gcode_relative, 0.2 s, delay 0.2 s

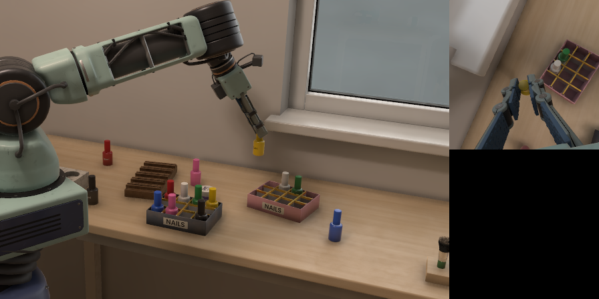R 717 122 173, 48 -22 -85, -43 -90 -1, 16. Camera -329 -894 637, 64 69 -34, 75 -66 4

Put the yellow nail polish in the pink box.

G91 G1 X8.1 Y-46.3 Z0.4 A0.4 B-0.1 C-6.5 S0.3
